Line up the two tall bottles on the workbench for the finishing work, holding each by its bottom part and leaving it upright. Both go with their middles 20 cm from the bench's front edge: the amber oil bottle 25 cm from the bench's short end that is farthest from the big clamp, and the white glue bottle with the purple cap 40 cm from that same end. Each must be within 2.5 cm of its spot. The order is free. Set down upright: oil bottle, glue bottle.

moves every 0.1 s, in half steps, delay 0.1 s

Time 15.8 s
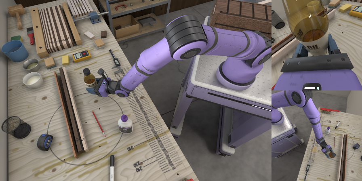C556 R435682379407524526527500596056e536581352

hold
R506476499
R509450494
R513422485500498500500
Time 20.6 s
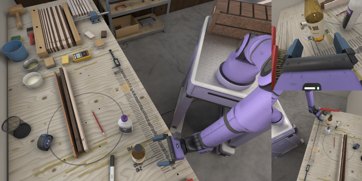C556 R520684293404524487487500599094e585570305

R540446506
R523460503
R509478502
hold
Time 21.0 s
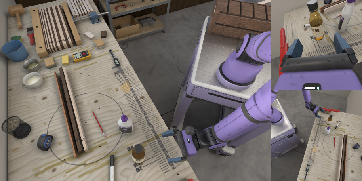C556 R527673294404524487487500599094e593559310

hold
hold
hold
hold
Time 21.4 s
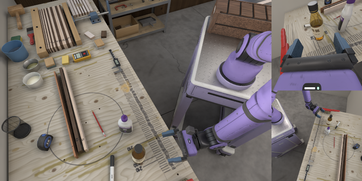C556 R528673294404524487487500599094e594558310

hold
hold
hold
hold
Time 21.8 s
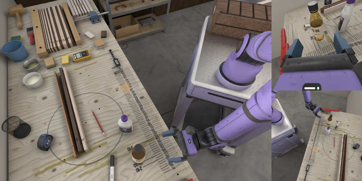C556 R527673294404524487487500599094e594559310

done
